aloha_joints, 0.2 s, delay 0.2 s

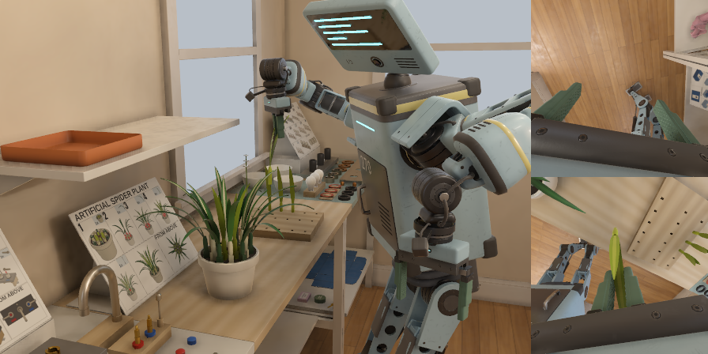R joints 118 72 -78 125 -65 113 43, 301 -340 398, -9 -2 -100, 26 -97 -1, 15. L joints 55 133 -72 136 98 -57 45, 137 524 227, -1 2 -100, 63 -78 -2, 110. Torso joints 504. Base. Camera 517 1375 686, -9 -97 -24, -99 10 -2
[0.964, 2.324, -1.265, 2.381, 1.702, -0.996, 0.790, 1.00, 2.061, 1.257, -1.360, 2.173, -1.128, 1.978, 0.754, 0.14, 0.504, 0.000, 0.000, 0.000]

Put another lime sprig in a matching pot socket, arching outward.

[0.961, 2.320, -1.266, 2.380, 1.700, -0.995, 0.792, 1.00, 2.291, 0.914, -1.620, 1.971, -1.103, 1.867, 0.086, 0.08, 0.505, 0.000, 0.000, 0.000]
